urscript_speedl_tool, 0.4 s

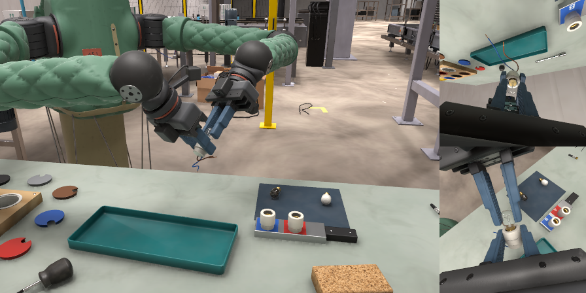R -36 280 688, 50 77 38, 72 -13 -68, 29. L -19 256 712, -47 62 -63, 67 -23 -71, 21. Camera 1292, 0 38 93, 100 1 0

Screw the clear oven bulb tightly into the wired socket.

speedl(in_tool([0.000, 0.000, 0.000, 0.00, 0.00, 0.00]), a=5) # right
rq_move(254) # right
speedl(in_tool([0.000, -0.001, 0.001, 0.01, -0.02, 1.98]), a=5) # left
rq_move(227) # left
